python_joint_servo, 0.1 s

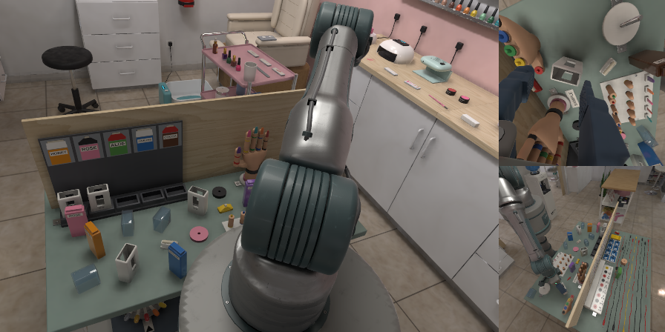R joints 63 68 78 7 34 -100, 335 -556 133, 6 4 -100, -52 85 0, 73. Torso joints 412. Base. Camera -98 290 878, 46 -62 -63, -74 -67 12
arm.servo_j([1.098, 1.191, 1.360, 0.126, 0.600, -1.752])
arm.gripper.move(0.073)
torso.move(0.412)
base.move(0.000, 0.000, 0.000)

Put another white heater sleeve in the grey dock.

arm.servo_j([1.099, 1.257, 1.312, 0.130, 0.584, -1.757])
